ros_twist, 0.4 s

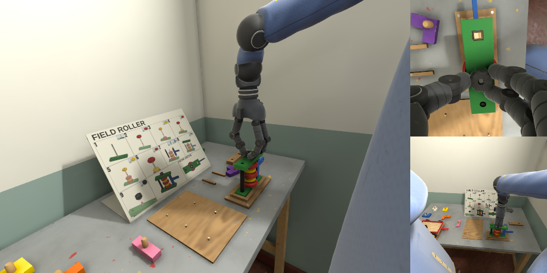R 538 318 157, 0 0 -100, -50 -87 0, 18, tips 0 -20 176, 15 21 178, -15 19 178. Base. Camera -71 275 423, 90 28 -32, 28 -96 -7

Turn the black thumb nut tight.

twist: {linear: {x: 0.004, y: -0.003, z: -0.001}, angular: {x: -0.01, y: -0.01, z: -1.88}}
gripper: {position: 0.003}
thumb: {thumb_x: 0.000, thumb_y: 0.000, thumb_z: 0.000}
index: {index_x: 0.000, index_y: 0.000, index_z: 0.000}
middle: {middle_x: 0.000, middle_y: 0.000, middle_z: 0.000}
cmd_vel: {linear: {x: 0.000, y: 0.000}, angular: {z: 0.000}}
